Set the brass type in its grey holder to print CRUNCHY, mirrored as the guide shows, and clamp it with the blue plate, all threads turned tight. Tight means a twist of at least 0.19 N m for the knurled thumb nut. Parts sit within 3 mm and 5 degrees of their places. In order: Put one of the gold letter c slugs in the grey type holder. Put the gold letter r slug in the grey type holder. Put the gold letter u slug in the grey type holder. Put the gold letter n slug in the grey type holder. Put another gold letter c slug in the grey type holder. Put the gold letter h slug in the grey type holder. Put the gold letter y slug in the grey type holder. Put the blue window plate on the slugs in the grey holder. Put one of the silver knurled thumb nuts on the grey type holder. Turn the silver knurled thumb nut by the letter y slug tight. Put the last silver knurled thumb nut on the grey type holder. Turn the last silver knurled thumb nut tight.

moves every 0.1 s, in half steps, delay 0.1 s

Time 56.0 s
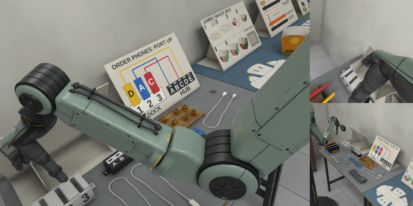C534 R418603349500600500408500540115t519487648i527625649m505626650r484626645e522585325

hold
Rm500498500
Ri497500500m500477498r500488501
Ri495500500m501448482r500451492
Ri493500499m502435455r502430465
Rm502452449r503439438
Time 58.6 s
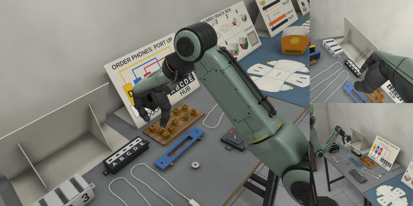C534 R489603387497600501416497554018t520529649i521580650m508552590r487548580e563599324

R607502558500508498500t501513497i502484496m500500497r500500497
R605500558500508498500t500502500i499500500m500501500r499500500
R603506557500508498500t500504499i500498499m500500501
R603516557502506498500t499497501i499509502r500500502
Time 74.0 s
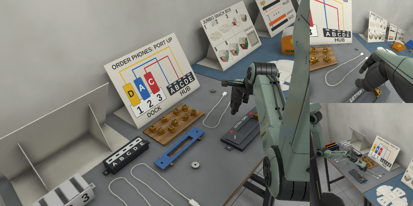C534 R558647448480598508524497597010t520535649i520577650m508552589r487549580e555600329

R465500507500540500500
R465500507500540500500
R462500509500542500500
R461500506500546500500
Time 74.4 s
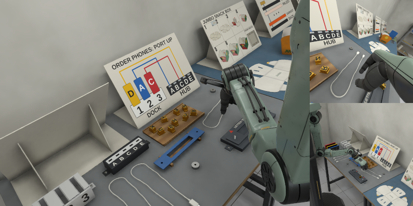C534 R551647450483598513549497587010t520535649i520577650m508553590r487549580e554600329

R460500508500546500500
R458500510500550500500
R452500511498556502500
R446500512498560502500
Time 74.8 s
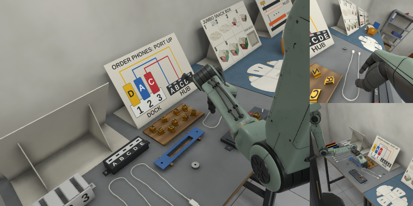C534 R541647452490598519579496561010t520535649i520577650m508553590r487549580e551599337

R441500514498566500500
R441500514498568500500
R444500512498564502500
R450500511498558502500
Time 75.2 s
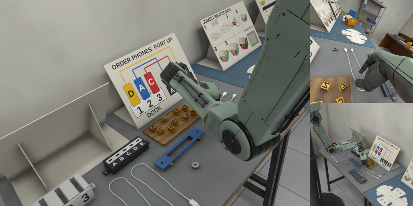C534 R530647455500597522599496516010t520535649i520577650m508553590r487549580e539594356

R456498510496550501500
R462498509496542501500
R475504506498528502500
R490510503498514502500
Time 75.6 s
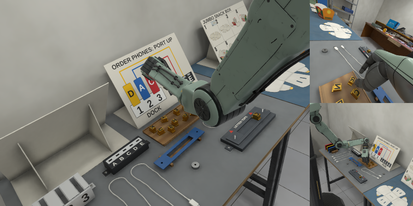C534 R521647457507598521598497481010t520535649i520577650m508553590r487549580e527583374

R498508500
R500502500
R500500498500500500500
hold
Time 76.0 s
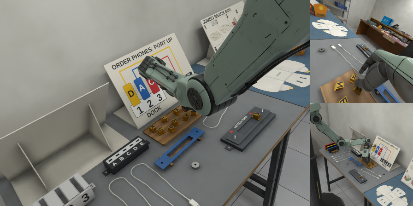C534 R519649457509598519596497471010t520535649i520577650m508553590r487549580e525580378

R500502500
R503502507
R505504511
R506510517500498500500
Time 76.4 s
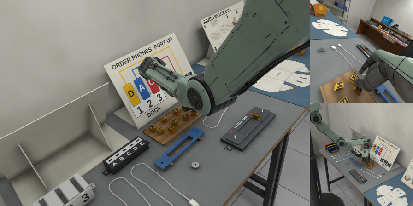C534 R519649458509598519596497471010t520535649i520577650m508553590r487549580e525580378

R505516519
R504520515
R501524504
R500518500
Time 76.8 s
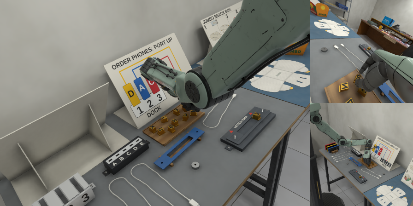C534 R520653461509598519596497472010t520535649i520577650m508553590r487549580e524577382

R500510500
R500506500
hold
hold
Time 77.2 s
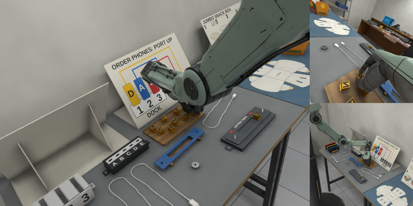C534 R520655461509598519596497472010t520535649i520577650m508553590r487549580e523576383

Rt500501500i500498500
Rt500504500i501495500
Rt500505500i501494500
Rt500499500i501497500
Rt500503499i500496499m500500499r500500499
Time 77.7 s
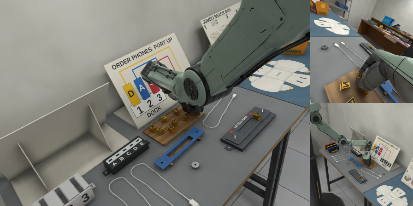C534 R520656461509598519596497472008t520537649i521575651m508553590r487549580e523576383

Rt501507498i501492497m500500496r500500497
Rt501512497i501490497r500500496
Rt501511497m500500496
Rt501511497m500500496r500500497
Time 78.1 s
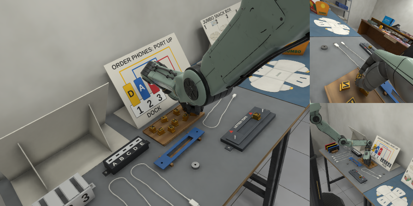C534 R520656461509598519596497472007t520537649i521573650m508553587r487549577e523576383

Ri502490497m500500496r500500497
Rm500500496r500500497
R500498500m500500496r500501497
R500488500i501490497m500500496r500501497
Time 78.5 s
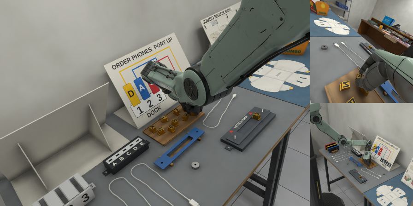C534 R520656461509598519596497472007t520537648i521573650m508553582r487549573e523576383

R500476500
R502464500500498500500m500500497r500501497
R504452499500496500500
R511462494500486500500m500501498r500501498
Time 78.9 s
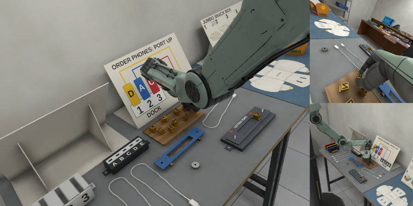C534 R520651461509598519596497472007t520537648i521573650m508553578r487550570e524578381

R522482489500472502500r500501498
R534496487502460502500
R540500486502452502500
R545500484500446502500
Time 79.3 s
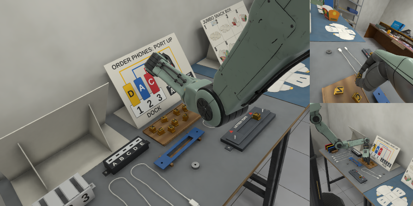C534 R523645460504598520599498487007t520537648i521573650m508554576r487551568e531586370

R549500483500440502500
R551500481502436502500
R551500481502436502500
R547500483500440502500
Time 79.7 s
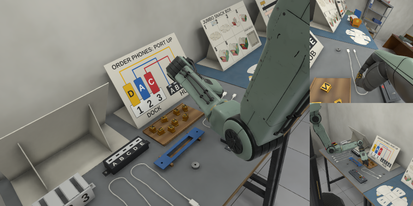C534 R534645456492598519593501536007t520537648i521573650m508554576r487551567e544596351

R545500484500444502500
R542502486500446502500
R538502487500450502500
R538500489500452502500
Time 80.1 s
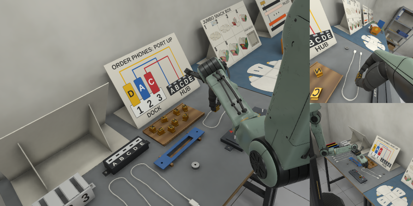C534 R544645452484598512569503572007t520537648i521573650m508554576r487551567e552599336

R536500489500452502500
R536500489498454502500
R536500487498454502500
R536500489498454500500
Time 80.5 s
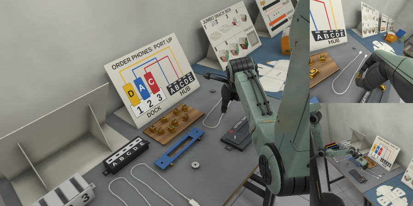C534 R552646449479598504539504592007t520537648i521573650m508554576r487551567e555599332

R536500489498454500500
R536500489498452500500
R538500487498448500500
R540500486496444499500
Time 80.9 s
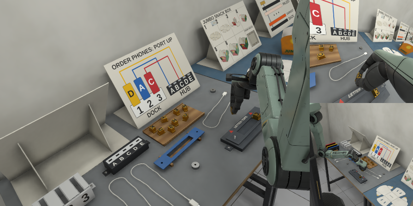C534 R559646447479598496509506599007t520537648i521573650m508554576r487551567e557599335

R544498486496440499500
R549500485496436497500
R547500484496436497500
R538498485496446497500
